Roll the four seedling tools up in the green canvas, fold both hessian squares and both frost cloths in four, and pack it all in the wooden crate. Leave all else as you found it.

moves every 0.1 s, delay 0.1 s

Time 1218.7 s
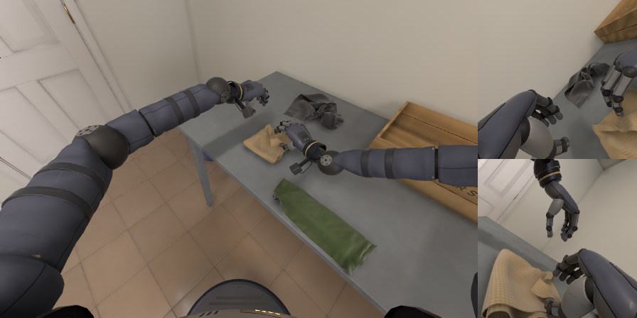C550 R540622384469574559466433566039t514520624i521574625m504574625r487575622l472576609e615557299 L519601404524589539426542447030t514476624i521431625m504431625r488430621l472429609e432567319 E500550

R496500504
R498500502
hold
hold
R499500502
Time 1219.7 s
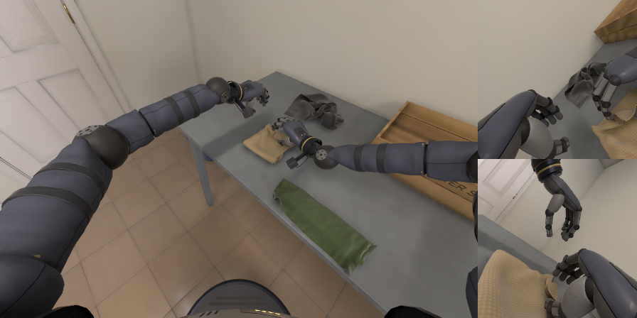C550 R539622389469574559466433566039t514520624i521574625m504574625r487575622l472576609e613558301 L519601404524589539426542447030t514476624i521431625m504431625r488430621l472429609e432567319 E500550

R509498510
R510499510
R512498509
R514499508
R514499508
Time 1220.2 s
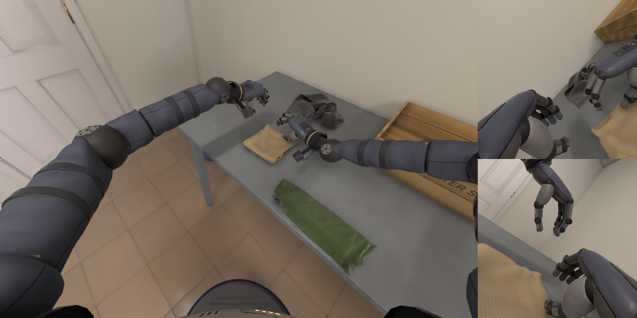C550 R546621395469574559466433566039t514520624i521574625m504574625r487575622l472576609e614559300 L519601404524589539426542447030t514476624i521431625m504431625r488430621l472429609e432567319 E500550

R514499508
R515500507e502499498
R515499506e503499497
R515498504
R515499503
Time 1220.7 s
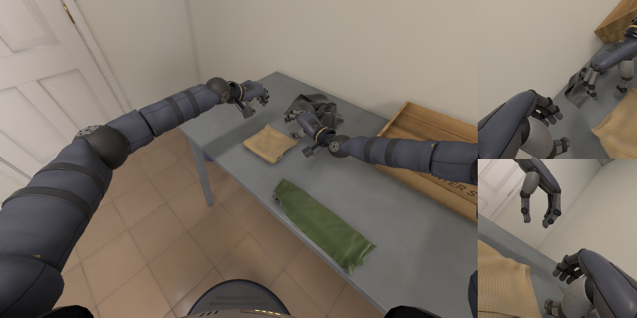C550 R554620399469574559466433566039t514520624i521574625m504574625r487575622l472576609e615560298 L519601404524589539426542447030t514476624i521431625m504431625r488430621l472429609e432567319 E500550

R512499502
R508500501
hold
hold
R500500500
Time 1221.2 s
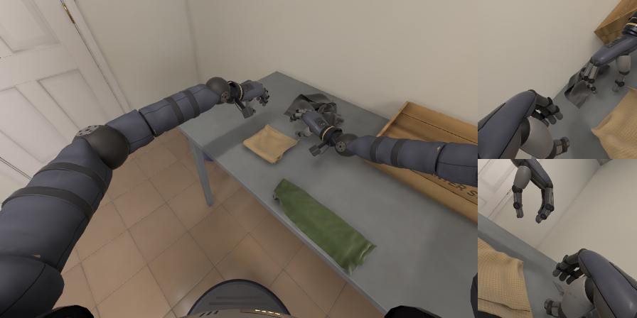C550 R558620400469574559466433566039t514520624i521574625m504574625r487575622l472576609e616560297 L519601404524589539426542447030t514476624i521431625m504431625r488430621l472429609e432567319 E500550

hold
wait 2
R499499498 L500500498 B501500500
R499499496 L500500496 B503500500
R500500495 L500500495 B505500500
R500501494 L500501494 B507500500
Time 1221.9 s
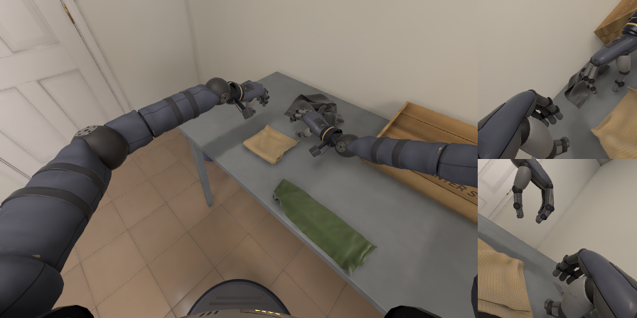C550 R558620398469574559466433566039t514520624i521574625m504574625r487575622l472576609e617560296 L520600403524589539426542447030t514476624i521431625m504431625r488430621l472429609e431568319 E500550

R500500492 L499501492 B509500500
R501500490 L499500490 B510500500
R500500489 L500500489 B512500500
R500500487 L500500487 B513500500
R500500487 L500500487 B514500500
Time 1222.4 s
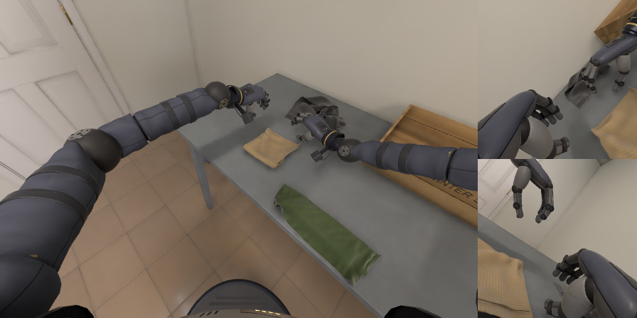C550 R558620392469574559466433566039t514520624i521574625m504574625r487575622l472576609e620559293 L519601397524589539426542447030t514476624i521431625m504431625r488430621l472429609e426569318 E500550

R499500486 L500500486 B515500500
R500500485 L500500485 B516500500
R500500485 L500500485 B516500500
R500499486e505496494 L500500485 B515500500
R499499486e505494494 L500500485 B515500501
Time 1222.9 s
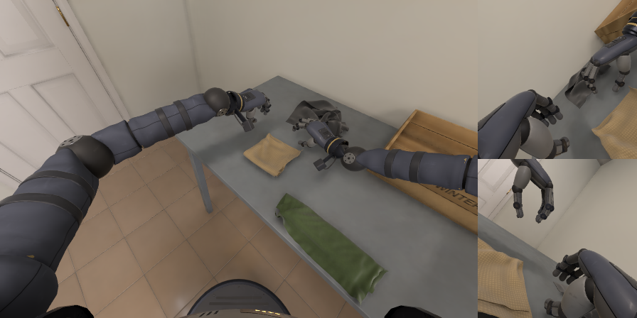C550 R558620385469574559466433566039t514520624i521574625m504574625r487575622l472576609e624559288 L519601390524589539426542447030t514476624i521431625m504431625r488430621l472429609e423572315 E500550

R500500485 L500500486 B514500501
R500501487 L500500487 B514500500
R500500488 L500499488 B513500500
R500500489 L500500490 B511500500
R499500491 L500501490 B509500500
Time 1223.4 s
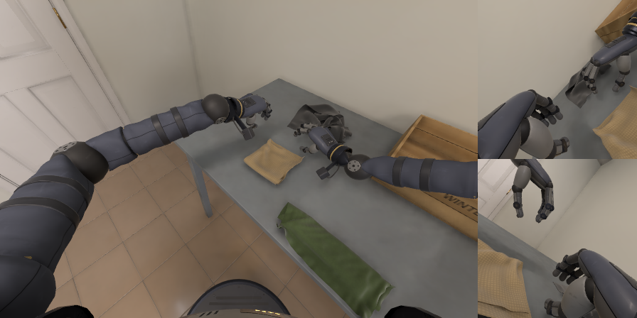C550 R558620377469574559466433566039t514520624i521574625m504574625r487575622l472576609e627557284 L519601382524589539426542447030t514476624i521431625m504431625r488430621l472429609e419575313 E500550

R500499492 L500499491 B508500500
R500499494 L500499494 B506500500
R500500496 L500500496 B504500500
hold
hold
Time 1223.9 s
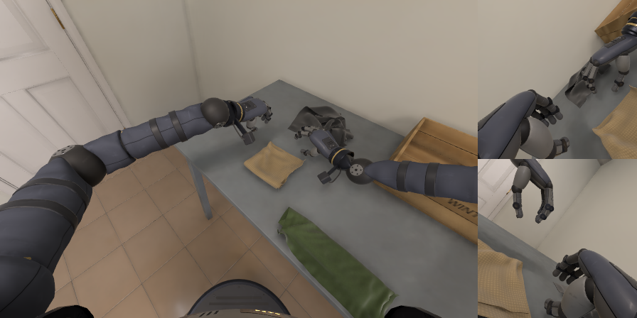C550 R558620374469574559466433566039t514520624i521574625m504574625r487575622l472576609e628557283 L519601379524589539426542447030t514476624i521431625m504431625r488430621l472429609e418576313 E500550

R500499499t501499500i500501500l500501500 L500500499i500499500m500499500l500499500
R503497497498497499500 L503503500499503501500
R505495494495493497500t500499500m500501500r500501500l500501500 L505505501498506502500t501501500r500499500
R506493493494491496500t500499500 L506506502497508503500
R506493491493489496500 L508508501497509503500
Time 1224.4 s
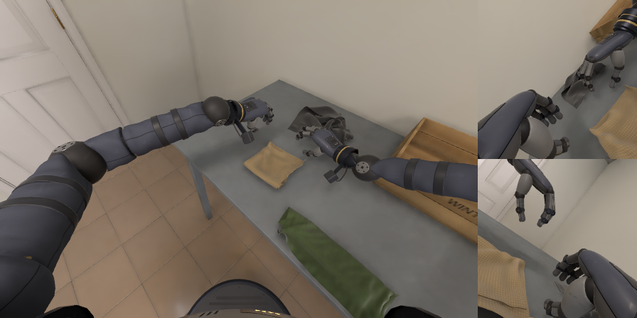C550 R559618372467579552458438567040t515519624i521575625m504575625r487575622l472577609e630555279 L521603379524591534421539452031t515476624i521430625m504430625r487430621l472428609e419572315 E500550

R506494492493490496500t500499500i500501500r500501500l500501500e505490492 L507507501497509503500i500499500m500499500r500499500l500499500
R506496494493492496500 L506507502497508503500
R503496495494492496500 L505506502498507502500
R502497494495492496500t500499500m500501500e492467512 L505506501498507502500t500501500m500499500l500499500
R502497494494490495500e489466514 L505507502497508503500
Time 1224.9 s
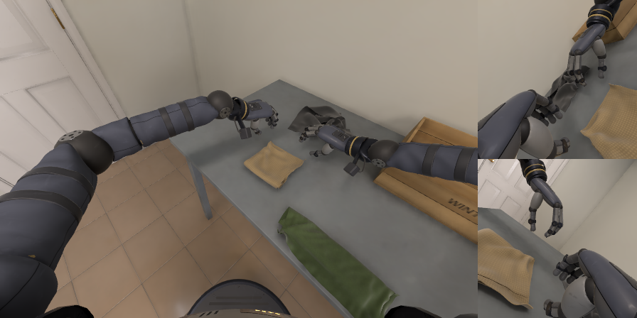C550 R562616368466587537442450565042t515518624i521576625m504575625r487576622l472578609e630543280 L525607380524594526413532463033t515477624i521429625m504429625r487429622l472427609e425569317 E500550

R502497494493488493500i500501500r500501500l500501500e488471514 L507508502497509504500i500499500r500499500
R500498495493487492500t500499500m500501500e489480512 L507510502497510504500t500501500
R497500495493486491500l500501500e490487511 L507511502497511505500l500499500
R496501496494486490500t500499500r500501500l500501500e488490514 L507510503497511505500
R495501498494486490500e486490516 L507509503497511505500t500501500m500499500
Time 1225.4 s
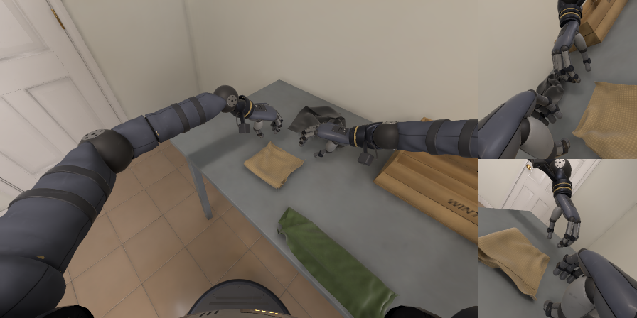C550 R562616365473594521423466554044t515517624i521577625m504577626r487577622l473579609e625534286 L528612381520597517405524478034t515478624i521428625m504429625r487428622l472426609e433570319 E500550

R494503498494486490500t500499500i500501500m500501500l500501500e483489518 L506510502498510505500
R493505498495486489500e482491519 L506510502498509505500
R492505499495487490500t500499500i500501500r500501500l500501500e482494518 L505509502498509505500
R491505500495488491500e482496517 L504507502498508505500
R492505500496490493500e485500514 L503506502499506504500e521491500
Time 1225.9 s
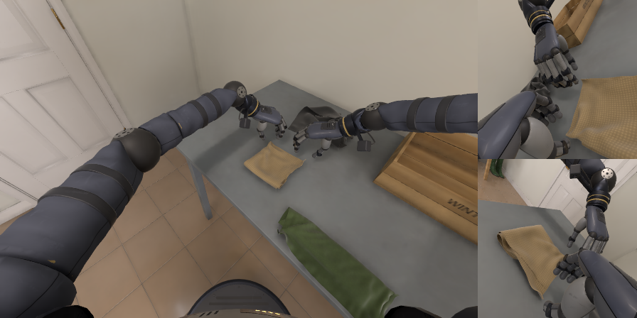C550 R559618363488599505407487534046t515516624i521578625m504578626r487578622l473580609e616530295 L531617381514599509401514495036t515478624i521428625m504428625r487428622l472426609e448570320 E500550

R494504501498493495500e489501511 L503504501500504503500e516491501
R496502501499496497500e493501506 L501502501500502502500e510495500
L500501500500501500500
hold
R500500500
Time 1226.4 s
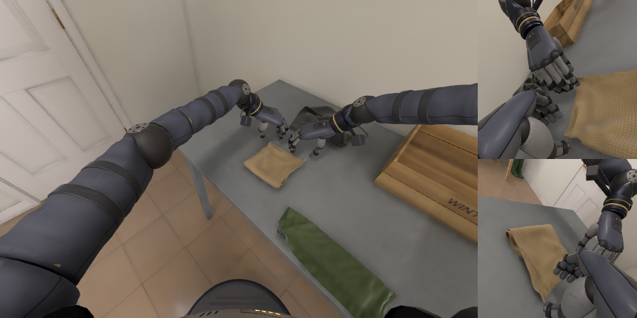C550 R557620364495600501403495525046t515516624i521578625m504578626r487578622l473581609e611530300 L532619382511599507401511501036t515478624i521428625m504428625r487428622l472426609e455567320 E500550

hold
R500503499 L500503500
R500508499 L500508499
R499512499e503512501 L501512499
R499514499e505516500 L500515500
R500513499e505516500 L500514500
